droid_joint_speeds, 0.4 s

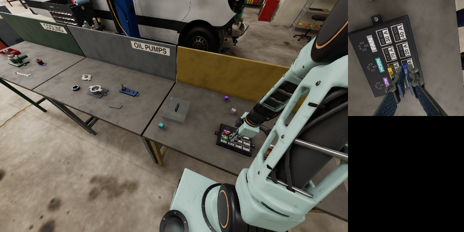R joints -12 23 -21 132 17 28 67, 376 -36 71, -1 0 -100, -100 -1 1, 7. Torso joints 431. Base. Camera -14 164 677, 53 23 -81, 40 -92 0

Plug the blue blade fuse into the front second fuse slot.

[0.05, 0.08, 0.05, -0.01, 0.06, -0.07, -0.05, 1.00, 0.000, 0.000, 0.000, 0.000]
